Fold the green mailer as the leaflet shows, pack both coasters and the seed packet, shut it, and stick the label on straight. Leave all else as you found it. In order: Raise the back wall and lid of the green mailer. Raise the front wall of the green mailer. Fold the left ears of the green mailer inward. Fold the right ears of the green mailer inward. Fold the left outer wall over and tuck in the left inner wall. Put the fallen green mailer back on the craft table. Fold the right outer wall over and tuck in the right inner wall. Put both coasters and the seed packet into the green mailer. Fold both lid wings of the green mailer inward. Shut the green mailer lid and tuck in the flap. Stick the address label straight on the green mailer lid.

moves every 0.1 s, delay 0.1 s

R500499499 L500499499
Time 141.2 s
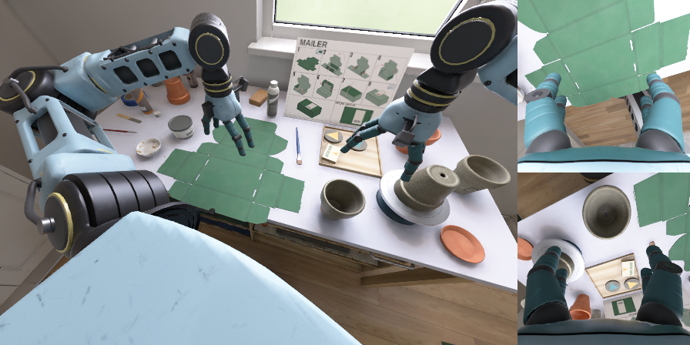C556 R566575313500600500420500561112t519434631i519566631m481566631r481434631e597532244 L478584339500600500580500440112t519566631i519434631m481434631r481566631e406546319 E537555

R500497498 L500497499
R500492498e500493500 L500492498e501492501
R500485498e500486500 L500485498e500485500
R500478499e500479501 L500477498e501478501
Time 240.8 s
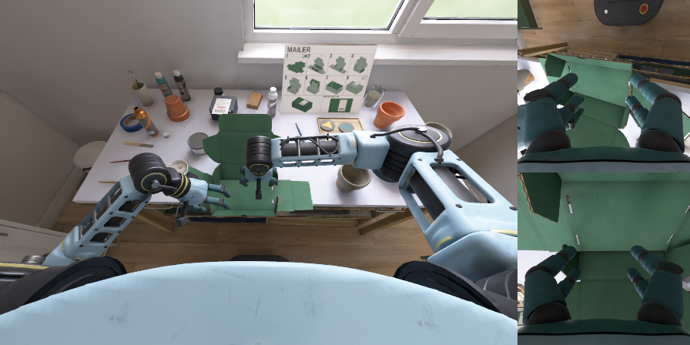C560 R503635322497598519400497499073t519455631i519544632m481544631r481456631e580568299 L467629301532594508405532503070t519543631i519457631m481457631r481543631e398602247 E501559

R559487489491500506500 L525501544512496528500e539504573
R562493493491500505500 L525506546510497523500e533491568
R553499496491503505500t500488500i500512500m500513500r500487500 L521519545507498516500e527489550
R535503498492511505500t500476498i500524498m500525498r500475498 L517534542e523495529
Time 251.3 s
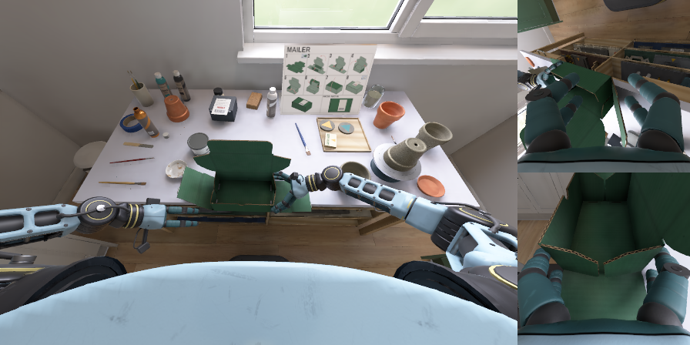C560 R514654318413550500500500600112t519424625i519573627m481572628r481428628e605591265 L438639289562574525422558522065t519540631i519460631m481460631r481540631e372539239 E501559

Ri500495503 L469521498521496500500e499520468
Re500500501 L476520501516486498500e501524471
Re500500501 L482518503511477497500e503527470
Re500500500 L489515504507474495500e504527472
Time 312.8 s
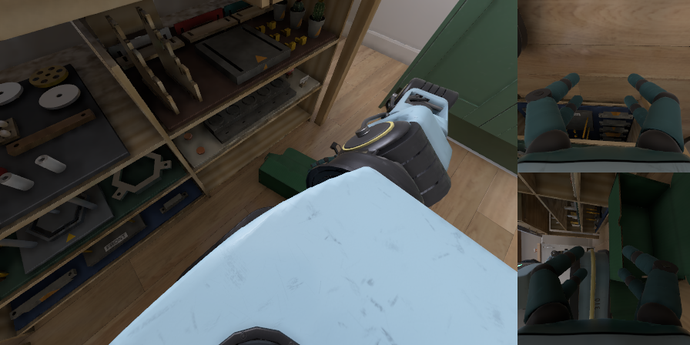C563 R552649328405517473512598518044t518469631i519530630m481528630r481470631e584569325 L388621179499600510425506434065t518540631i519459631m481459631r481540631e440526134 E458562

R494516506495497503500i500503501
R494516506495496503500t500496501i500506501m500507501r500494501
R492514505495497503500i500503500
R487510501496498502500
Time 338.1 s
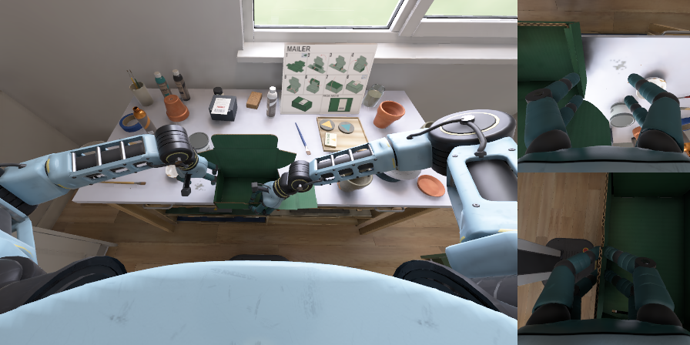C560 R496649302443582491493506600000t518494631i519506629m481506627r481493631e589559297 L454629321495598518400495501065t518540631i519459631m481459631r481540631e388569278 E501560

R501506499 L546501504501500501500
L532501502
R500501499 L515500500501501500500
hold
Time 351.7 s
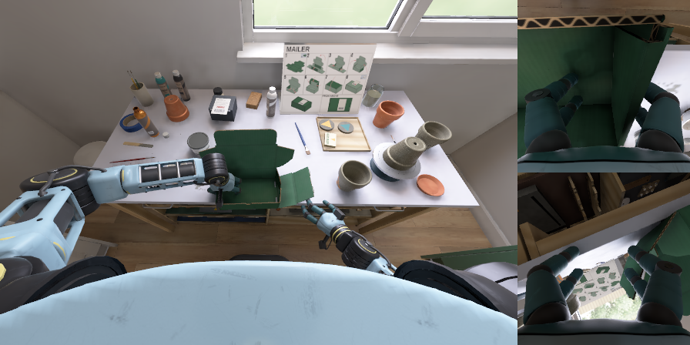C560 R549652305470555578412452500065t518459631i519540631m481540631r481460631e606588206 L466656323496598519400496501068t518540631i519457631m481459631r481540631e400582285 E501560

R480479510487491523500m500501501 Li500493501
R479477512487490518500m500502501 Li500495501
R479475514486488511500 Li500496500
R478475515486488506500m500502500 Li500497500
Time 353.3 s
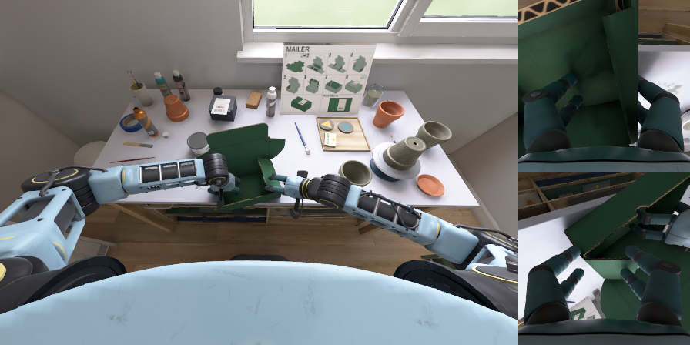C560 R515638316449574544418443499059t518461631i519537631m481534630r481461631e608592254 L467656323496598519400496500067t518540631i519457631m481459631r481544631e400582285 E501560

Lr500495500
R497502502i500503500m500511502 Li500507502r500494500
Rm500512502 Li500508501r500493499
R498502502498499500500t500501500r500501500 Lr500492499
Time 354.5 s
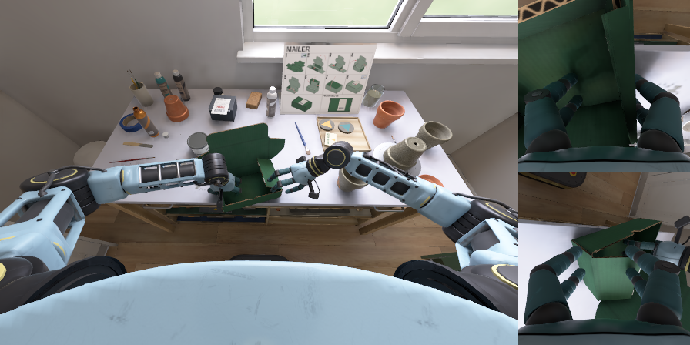C560 R519638317436576490426435480057t518464631i519537631m481541631r481464631e606586268 L467656322497598519400497500067t518540631i519457631m481459631r481543631e400582284 E501560

R497500515499498503500m500495500 Lr500488500
R495501516t500502500i500497500m500497500r500503500
R495501518501502502500t500506499i500491499m500493499r500509499 Li500513501r500488500
R494501519501503502500t500499500i500501500m500498500r500499500 Lr500487500
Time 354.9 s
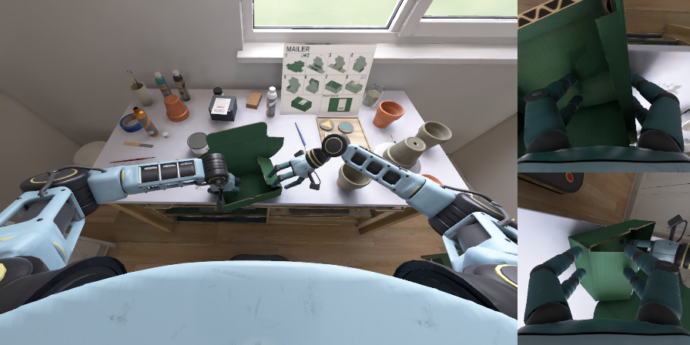C560 R517637323433573487429432479051t518466631i519533631m481537631r481466631e602588272 L466656323496598519400496499066t518540631i519458631m481459631r481543631e400582285 E501560

R495502515506506500500t500498500r500497500 Li500513500r500486499
R494503510511510498500t500496500i500507500m500502500 Li500513500r500485499
R494503505515513497500t500498500i500508500 Li500513500r500484499
R493503504517514497500t500498501i500509501r500498500 Lr500483499
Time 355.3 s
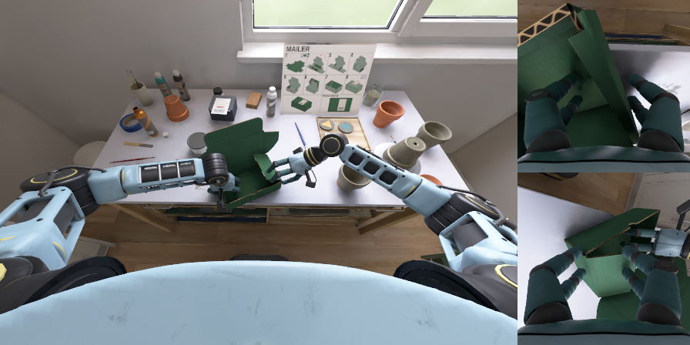C560 R516638326434575501427435478053t518463631i519533630m481537631r481464631e603588270 L466656322496598519400496499064t518540631i519460631m481459631r481544631e400582284 E501560

R493503503517514497500t500498501i500509501 Lr500482499
R493502503516513497500t500499500i500509501
R494501503512510498500t500501500 Li500510501r500481499
Ri500508500 Lr500480498
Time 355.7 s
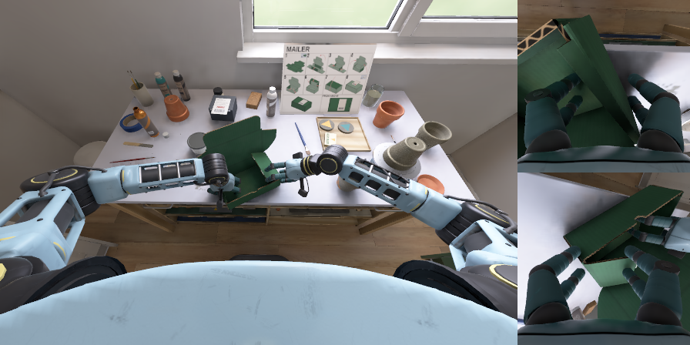C560 R514639328438575524422442477059t518461631i519536631m481537631r481463631e606588266 L466656323496598519400496499063t518540631i519461631m481459631r481544631e400582285 E501560

Li500509501r500479498
Rt500502500
Rt500503500m500501501 Li500508502r500478498
R497500502499500500500t500498500i500512500m500506501r500495500 Lr500477498
R500499501496496497500t500497500i500513500m500507501 L500508498
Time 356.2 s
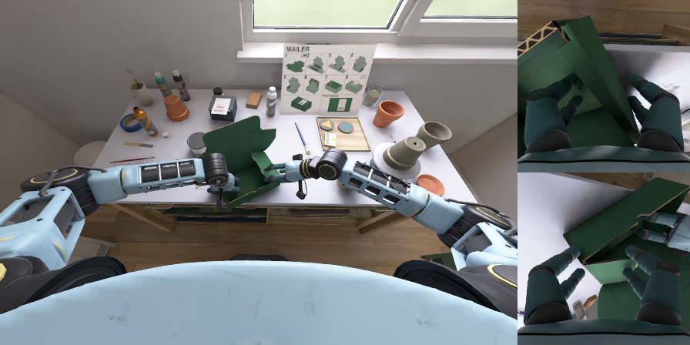C560 R514639328439574527421443477060t519461631i519537631m481537631r481463631e606589265 L466656323496598519400496499063t518540631i519461631m481459631r481544631e400582284 E501560

R504497501493491494500m500508500 L500509498i500507501r500476497
R508495501491488491500t500498500i500512499m500507500 L500510498r500475497
R510495500489486491500 L501511498i500507501
R508496501489486492500i500505499m500503500 L501511498r500475497
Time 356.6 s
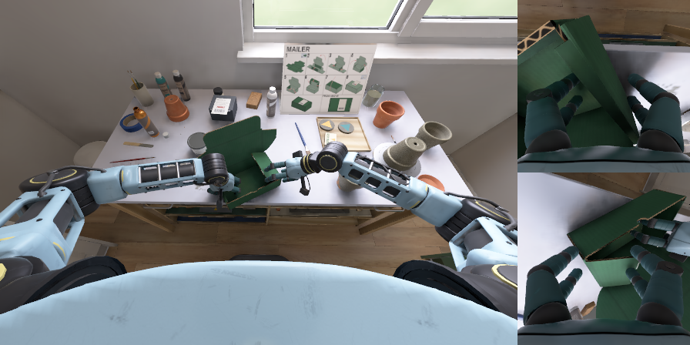C560 R517638328442580514420447472074t519458631i519548631m481544631r481458631e605586271 L466656322497598519400497499064t518540631i519460631m481459631r481543631e400582284 E501560

R505497504488485494500i500496500 L501511498i500507502
R503498506488485495500i500493500 Lr500475497
R502498506488485496500i500492501m500499500 Lr500474497
R501499505489486496500i500495500m500498500
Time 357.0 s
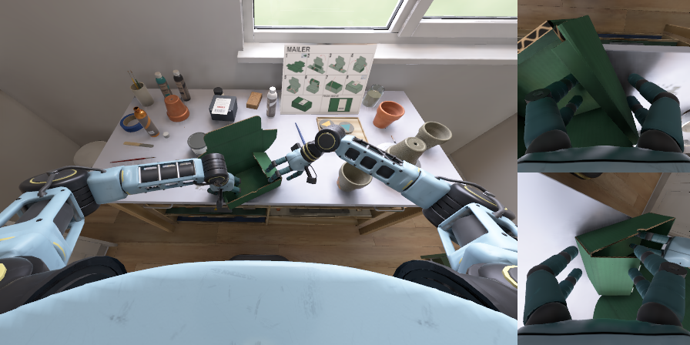C560 R519637329447584491422448465072t519458631i519546631m481546631r481458631e599585279 L466656323497598519400497499064t518540631i519460631m481459631r481543631e400582284 E501560

R501499505489486496500m500497500 Li500506502r500474496
R501499505489486496500m500496500 Lr500474496
R501499506489485496500i500499500 Lr500474496
R500499506489485496500m500496500 Lr500474496
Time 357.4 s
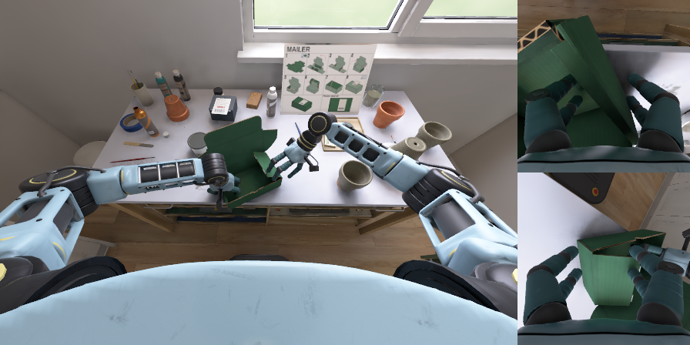C560 R519637330454584470427445459068t519458631i519542631m481544631r481458631e590584287 L466656323497598519400497499064t518540631i519460631m481459631r481542631e400582284 E501560

R500499505489486496500 Lr500473496
R500499503493491497500
hold
hold
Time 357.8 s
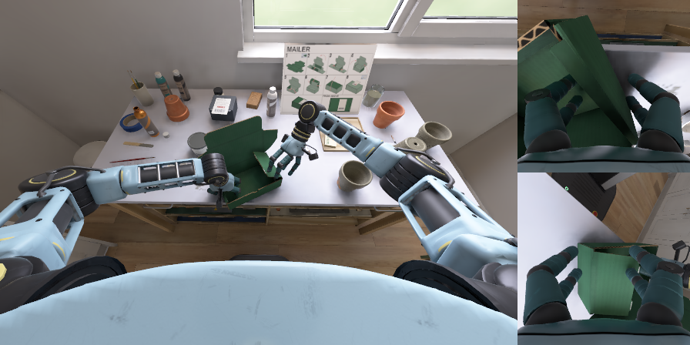C560 R519636331463581454432443455068t519458631i519542631m481541631r481458631e581582293 L467656322497598519400497499065t518540631i519459631m481459631r481541631e401582284 E501560

hold
R502501500500500500500
hold
R500501502t500501500i500499500r500501500
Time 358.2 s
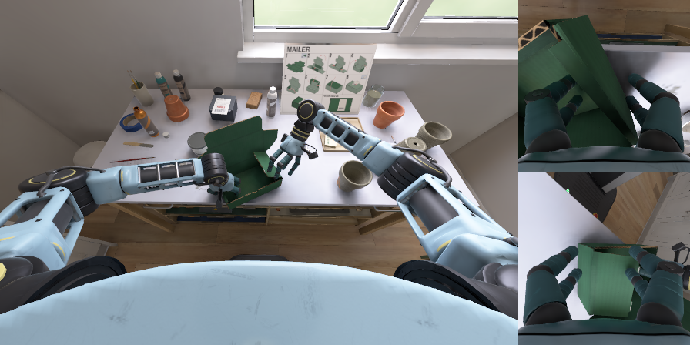C560 R520636331463581454431443455068t519458631i519542631m481541631r481458631e581582293 L467656322497598519400497499065t518540631i519459631m481459631r481541631e401582284 E501560

R498500506501502501500 Lr500473497
R497500510502504502500
R496501511503505502500
R496501512503505502500
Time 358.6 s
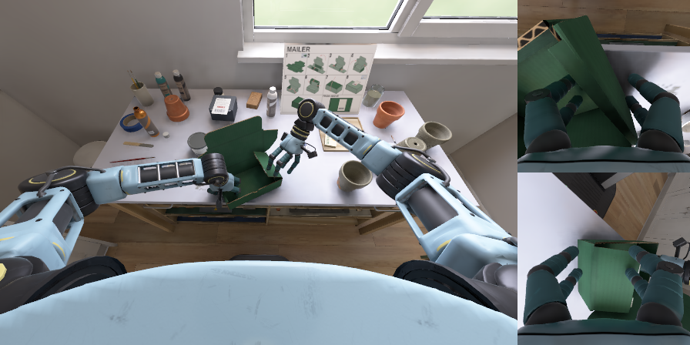C560 R518636334460581457431442456067t519459631i519542631m481541631r481459631e580582293 L466656322497598519400497499065t518540631i519459631m481459631r481541631e401582284 E501560

R496501512503505502500 Lr500473496
R496502510505507503500t500501500i500499500m500499500r500501500
R496503506509510505500 Li500508503
R497504503513513507500t500502500i500496500m500496500r500504500
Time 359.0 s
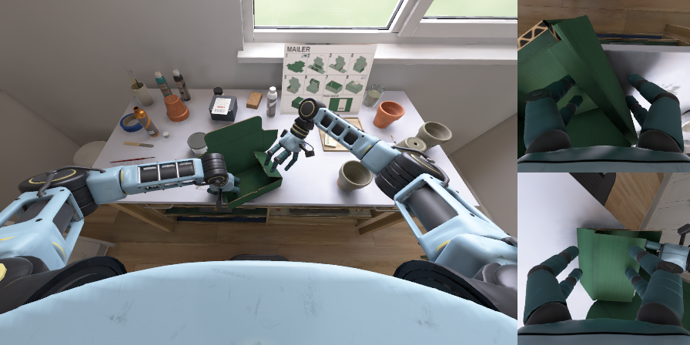C560 R517637338454582465429443459066t519459631i519541631m481541631r481459631e582583292 L467656322497598519400497499065t518540631i519459631m481459631r481541631e401582284 E501560

R497505501515515509500t500506500i500491500m500491500r500509500
R497505501515516510500t500509499i500485499m500485499r500515499
R496505501515515510500t500501500i500500501m500501500r500499500 Li500508502
R496505501515515509500i500503500m500504500r500496500
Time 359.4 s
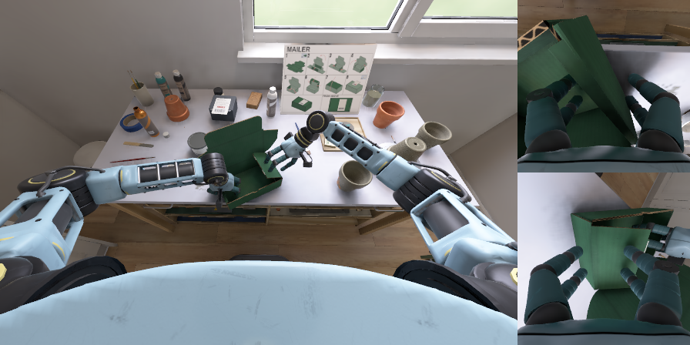C560 R514638339441580491428442461050t519466631i519532631m481531631r481469631e592588283 L466656323497598519400498499065t518540631i519459632m481459631r481541631e400582284 E501560

R496506501515515509500i500507500e522507474 Li500509501
R496505500512513508500i500505500
R498503500508508505500
Ri500502500
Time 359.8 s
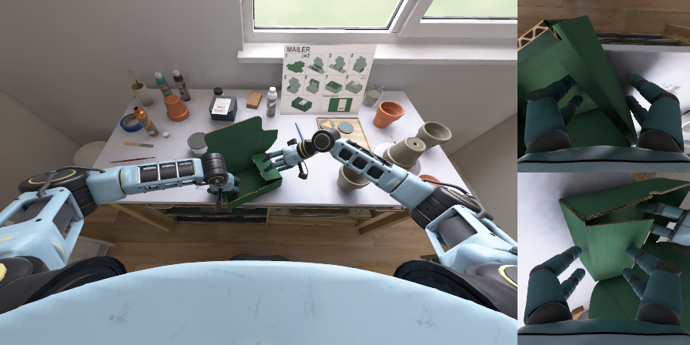C560 R513639340434574513427442464060t519463631i519539631m481537631r481463631e598590275 L466656323497598519400497499065t518540631i519459631m481459631r481541631e400582284 E501560

hold
hold
Ri500500501 Li500509501
Ri500499501
hold
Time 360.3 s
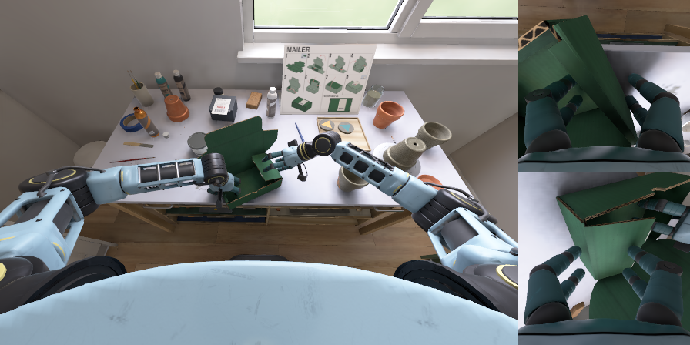C560 R513639340434574514427442464061t519462631i519540631m481537631r481463631e599590275 L466656323497598519400497499065t518540631i519459631m481459631r481541631e400582284 E501560

R500502500i500498500
hold
Ri500497500
R501501501
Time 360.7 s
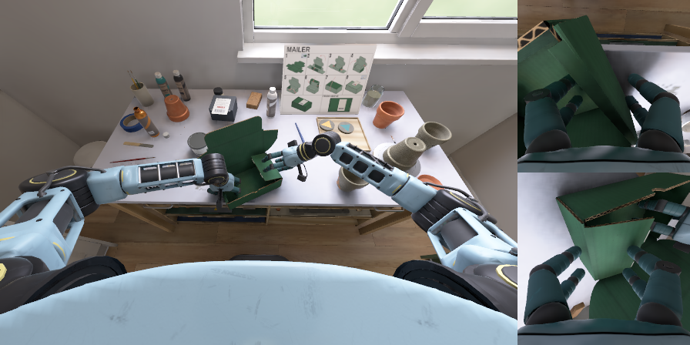C560 R513640339434574514427442464061t519462631i519539631m481537631r481463631e599590275 L466656323497598519400497499065t518540631i519459631m481459631r481541631e401582284 E501560

hold
Ri500497500 Li500510502
R500501500501500498500t500499500i500498500m500502500r500498500
R498503498503500493500 Lr500473495
R496504497506500488500t500497500i500499499m500503500r500497500
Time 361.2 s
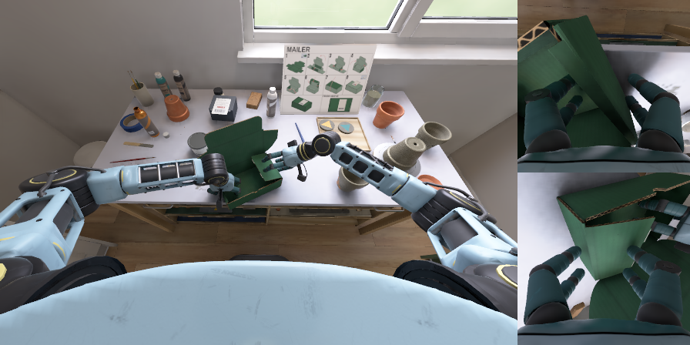C560 R513640339436576515426444463061t519462631i519539631m481538631r481462631e598590275 L466656323497598519400497499065t518540631i519459631m481459631r481541631e400582284 E501560

R495505497507500486500t500498500
R495505497508501485500t500497500i500502500m500503500r500497500
R495505496508501485500i500503500
R495505497508501485500t500499500m500501500r500499500
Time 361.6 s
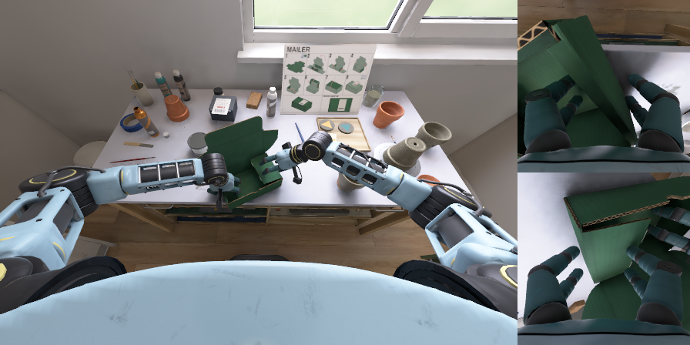C560 R511642338451584522417462459064t519459631i519540631m481541631r481459631e597589277 L466656323497598519400497500065t518540631i519459631m481459631r481540631e401582284 E501560

R496507498507500486500i500502500 Li500511502
R497510499506500487500t500501500m500499500r500501500
R498511499506500487500
R499511500506500487500t500502500i500497500m500497500r500503500
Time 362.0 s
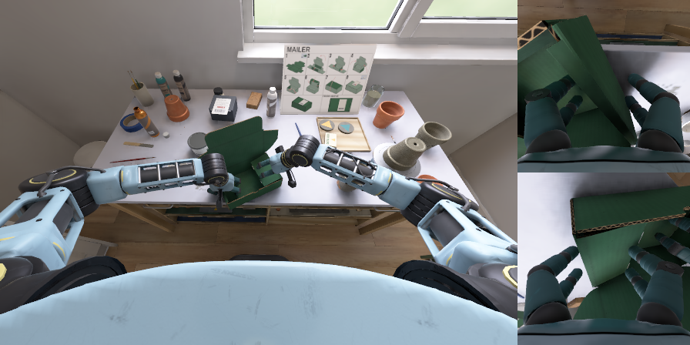C560 R510645338466589530412481457066t519459631i519541631m481541631r481459631e593590280 L466656323497598519400497500066t518540631i519459631m481459631r481540631e401582284 E501560

R500510500506500487500t500508499i500487499m500488499r500512499 Li500512501r500474496
R501510501506500488500t500515498i500476497m500477497r500523497
R503510501506500489500t500509499i500483498m500485498r500515498
R503509501506500490500t500507500i500487499m500491499r500510499
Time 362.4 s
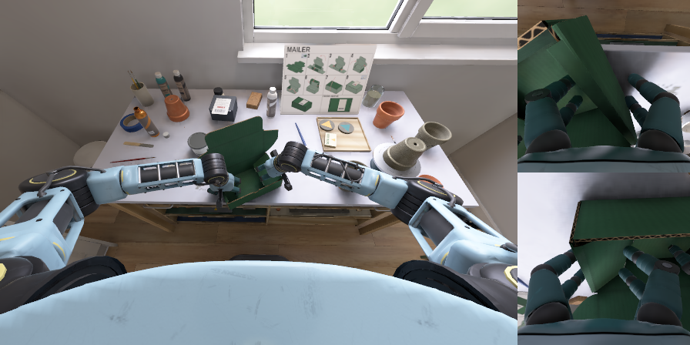C560 R510648338480591537410498456042t519470630i519528630m481524629r481471630e589591282 L467656323497598519400497500065t518540631i519459631m481459631r481540631e401582284 E501560

R503509500505500491500t500505500m500497500r500509499 Li500512501
R503509501504500492500t500509499i500489499m500492499r500514498 Lr500474496
R504508501503500492500t500510498i500488498m500491498r500516497
R504508501502500493500t500510498i500487497m500490497r500517496
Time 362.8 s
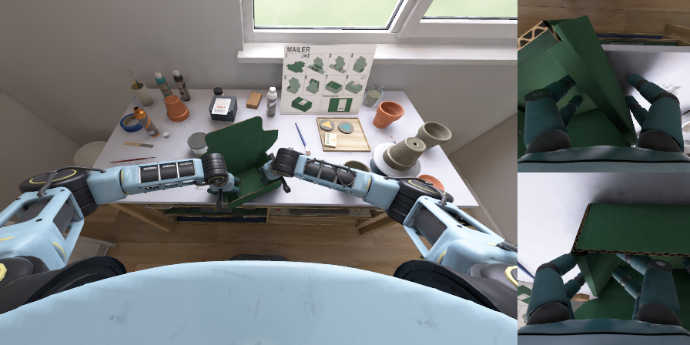C560 R512651339490590542411510456028t518477630i519522630m481517629r481477630e586592283 L466656323497598519400497499065t518540631i519459631m481459631r481540631e401582284 E501560

R503506501t500509498i500486496m500490497r500518495 Li500513502
R502504500501499498500t500508499i500485496m500490498r500518495
R503504500t500508498i500484495m500492498r500519494 Lr500475496
R503505501t500508498i500482494m500492497r500519493 Li500513501
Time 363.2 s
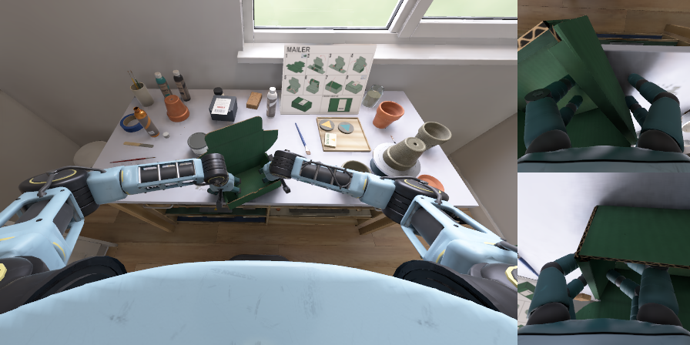C560 R513652339493590544411514457021t518482629i519519630m481511627r481480630e585593283 L467656323497598519400497499065t518540631i519459631m481459631r481540631e401582284 E501560

R504506501t500509497i500481493m500490496r500521492
R504506501i500479492m500489495
R505507501t500509497i500479492m500488495r500522491
R505507502t500509497i500477491m500487494r500523490
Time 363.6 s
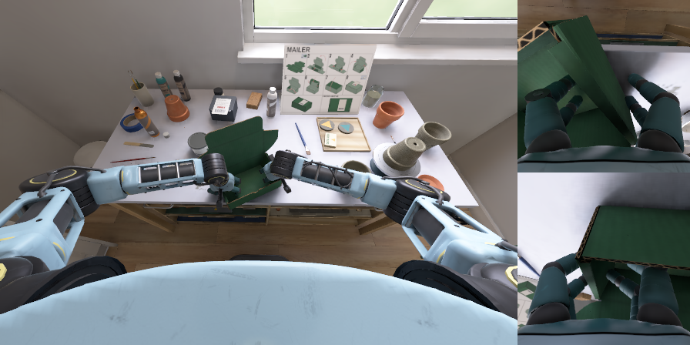C560 R513652340493589544411514456020t518483629i519519630m481511627r481481630e586592283 L467656323497598519400498499065t518540631i519459631m481459631r481540631e401582285 E501560

Rt500510496i500476490m500486493r500524489 Li500514501
R505507502498500501500t500510496i500475489m500484492r500525489
R505506502495500507500t500511496i500474488m500483491r500526488
R506506502492500513500i500473488m500482491
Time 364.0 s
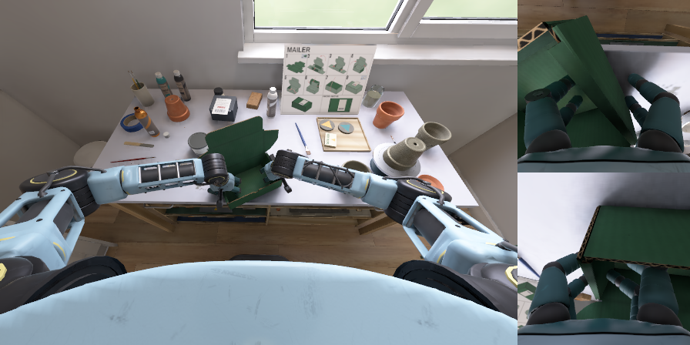C560 R514652340490590542411511456018t518484628i519518629m481511627r481483629e587592283 L467656323498598519400498499065t518540631i519459631m481459631r481540631e401582285 E501560

R506506502491500517500t500512495i500473487m500481489r500527487 Lr500476496
R505505501490499518500t500511496i500478489m500480489
R504503500490499518500t500513495i500482491m500477487r500525487
R504503501490500518500t500514495i500481491m500475485r500525487 Li500514501
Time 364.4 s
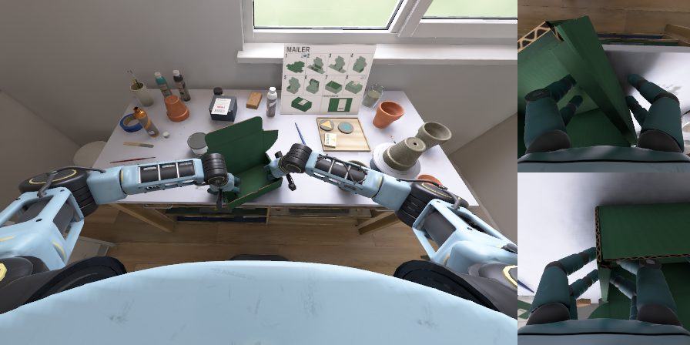C560 R514652340471590532411487456004t518488627i519508627m481509627r481490627e593591280 L467656323497598519400497499065t518540631i519459631m481459631r481540631e400582284 E501560

R504503501490500519500t500515494i500480489m500473482
R503503501492501516500i500478487m500470479
R502503501495501510500t501516493i500477486m500468477r500523487
R501503500499501503500m500468478
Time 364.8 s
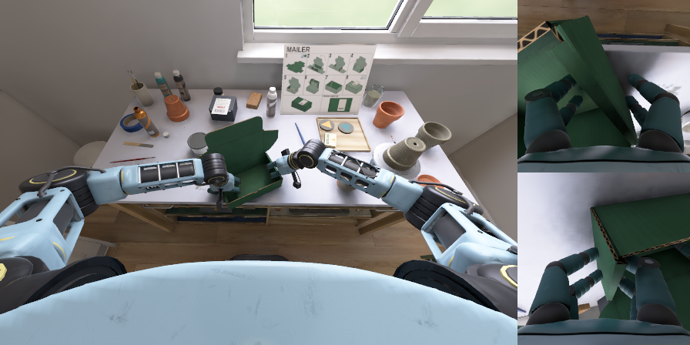C560 R515652340455586524415468458004t518488627i519508628m481512629r481493626e596591277 L467656323497598519400497499065t518540631i519459631m481459631r481540631e400582284 E501560

R500506499502501495500
R499508499505501490500r500521488
R498510499506501487500t501515494i500476485m500465474
R498512499506501486500
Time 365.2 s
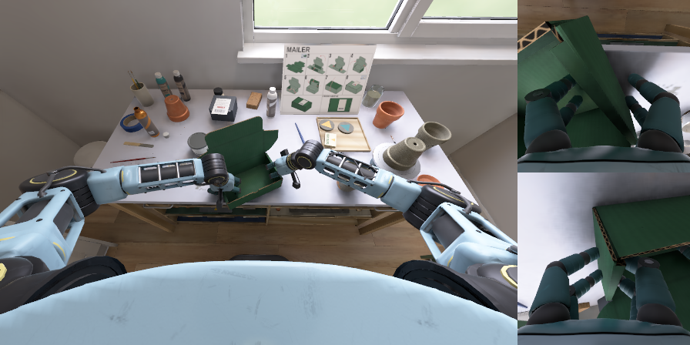C560 R515652341464588530413479456003t518489627i519508628m481511628r481492627e594591279 L467657323497598519400497499065t518540631i519459631m481459631r481540631e401582285 E501560

R498515499506501486500t500516492i500473482m500471482r500525484 Lr500476497
R499516499505501488500
hold
hold
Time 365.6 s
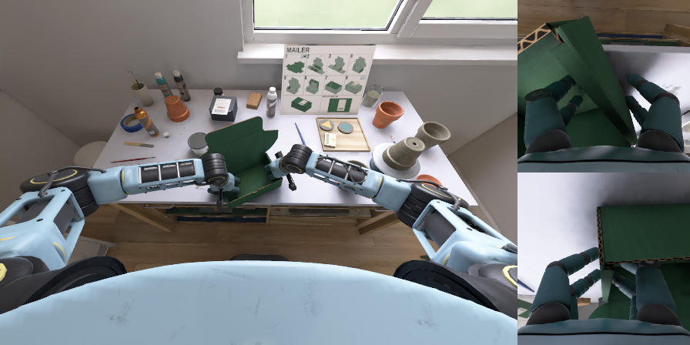C560 R514653341477590537410496456003t518490627i519508628m481509627r481490627e591592281 L467657323497598519400497499065t518540631i519459631m481459631r481540631e401582285 E501560

hold
hold
R501512500 L500506498
R501508500 L498502498
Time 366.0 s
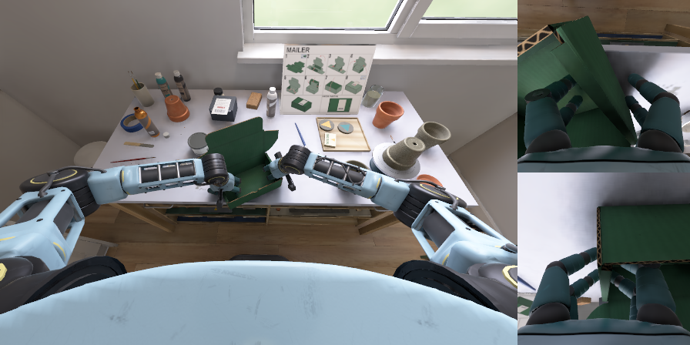C560 R514652341478590537410496456003t518489627i519508628m481509627r481490627e591592281 L466656323497598519400497499065t518540631i519459631m481459631r481540631e401582285 E501560

R501505500 L497497497
R502502500499500499500 L497492497
R501502500 L497483497r500481497
R501502500 L497473497i500506500r500486497
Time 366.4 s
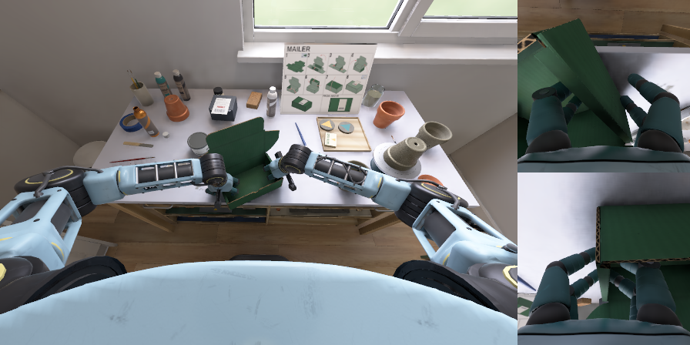C560 R515652340479591536410496456003t518489627i519508628m481509627r481490628e591591280 L465654321495598519400495500054t518540631i519470632m481459631r481530631e399581283 E501560

Ri500474483m500474484r500528483 L498463497i500501500r500490498
L499457499i500492499r500495498
Rm500476486r500530481 L500453499i500488499r500500499e495480507
L499454500500501500500r500504500
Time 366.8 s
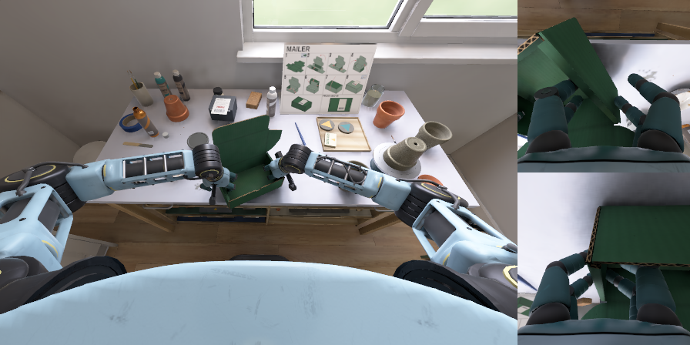C560 R515652340478591537410496456003t518489627i519508627m481508627r481489628e591591280 L464639320494598519400494501058t518540631i519466632m481459631r481524630e396576284 E501560

R501502498499505500500 L494462501498501496500r500508501
R503502497499510500500m500474484r500528482 L489473501496501491500i500497500r500513502
R504502496499514500500 L485480502495502487500i500498500r500513501
R504502496500515500500 L484483501495502486500
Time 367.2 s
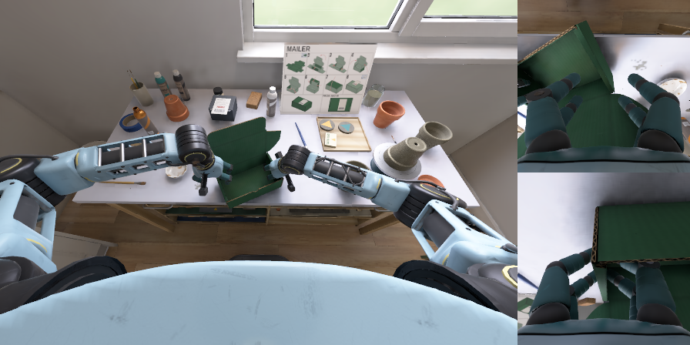C560 R515652339482591538406496465003t518489627i519508628m481509628r481490628e590592279 L461628321504599516400503502064t518540631i519460631m481459631r481535631e390569280 E501560

R504502496499516500500e495503500 L484483501495502486500
R504502496499516500500 L486484501496501487500r500503500
R503502496499516500500 L490489501497501491500
R501502495499515500500
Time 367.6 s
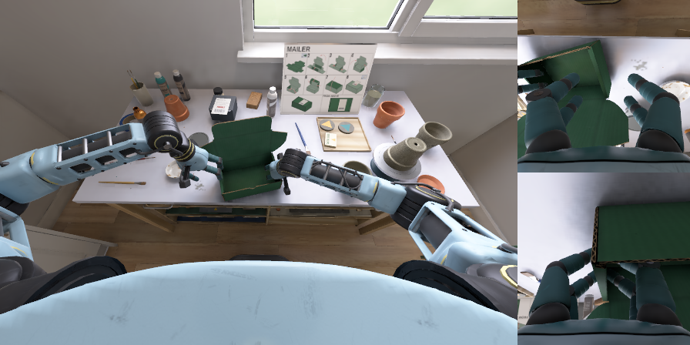C560 R517652338490590541401496484003t518489627i519508628m481509628r481490628e589594279 L456622321520598511402519503064t518540631i519460631m481459631r481540631e383565272 E501560

R501502495499515500500
R501502496499515500500
R501502497i500475484m500474483
Rt500513494i500481489m500479488r500522488
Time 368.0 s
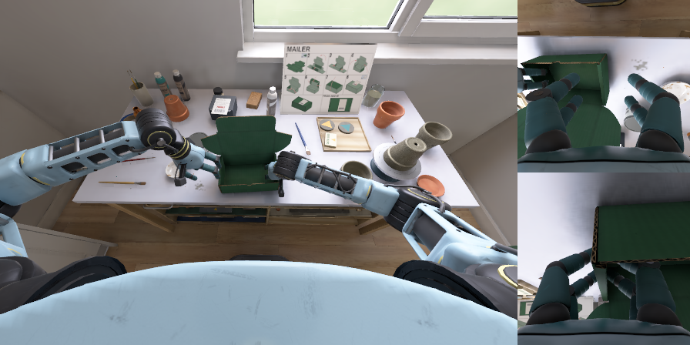C560 R517652337497590542400497500003t518489627i519508628m481509628r481490628e586596278 L456622321521597510402520504064t518540631i519460631m481459631r481540631e382565272 E501560

R501502498499502501500t500505498i500493497m500493497r500508497
Rt500499500i500501500m500501500r500499500
Rt500497500i500503500m500503500r500497500
Rt500495500i500505500m500504500r500495500
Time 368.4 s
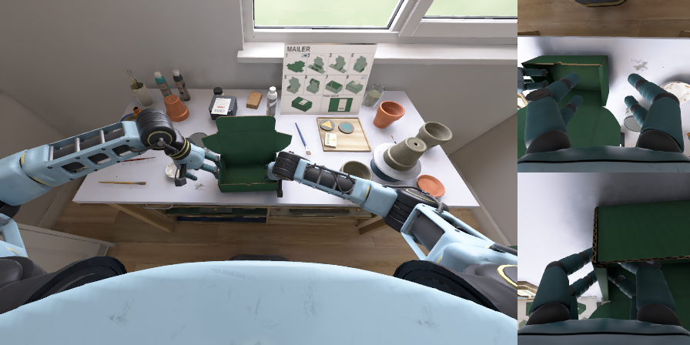C560 R517652337497591542400496501007t518487628i519510628m481512628r481489628e586596278 L456622321521597510402520504064t518540631i519460631m481459631r481540631e382565272 E501560

Rt500484502i500518502m500516502r500483502
Ri500519502m500518502r500483502
Rt501489502i500515502m500514502r500487502
Rr500493501
